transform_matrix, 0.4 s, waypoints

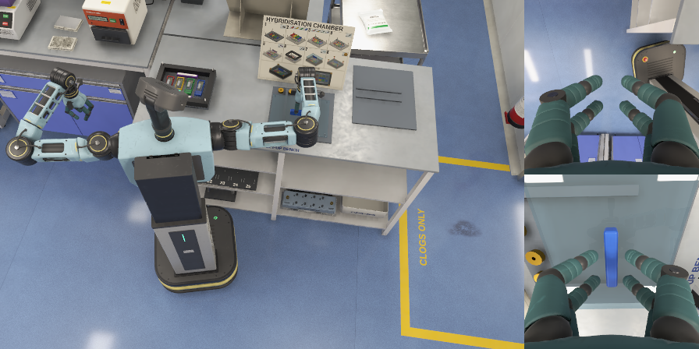R 336 -566 76, 0 0 -100, -97 26 0, 30, tips 19 -23 131, 19 23 131, -19 23 131, -19 -23 131. L 337 370 161, 0 0 -100, -26 -97 0, 21, tips 19 19 131, 19 -19 131, -19 -19 131, -19 18 131. Base. Camera -847 -199 1660, 48 -8 -88, -12 -99 3
right matrix: -0.258 -0.966 -0.004 0.336 -0.966 0.258 0.000 -0.566 0.001 0.004 -1.000 0.076; gripper: 0.030; thumb: 0.019 -0.023 0.131; index: 0.019 0.023 0.131; middle: -0.019 0.023 0.131; ring: -0.019 -0.023 0.131
left matrix: 0.966 -0.259 -0.002 0.337 -0.259 -0.966 -0.002 0.370 -0.001 0.003 -1.000 0.161; gripper: 0.021; thumb: 0.019 0.019 0.131; index: 0.019 -0.019 0.131; middle: -0.019 -0.019 0.131; ring: -0.019 0.018 0.131
base: 0.000 0.000 0.000

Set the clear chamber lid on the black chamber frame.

right matrix: -0.257 -0.966 -0.003 0.336 -0.966 0.257 0.000 -0.566 0.001 0.003 -1.000 0.052; ring: -0.019 -0.024 0.131
left matrix: 0.966 -0.257 -0.004 0.336 -0.257 -0.966 -0.002 0.370 -0.004 0.003 -1.000 0.160; index: 0.019 -0.019 0.132; ring: -0.019 0.019 0.131
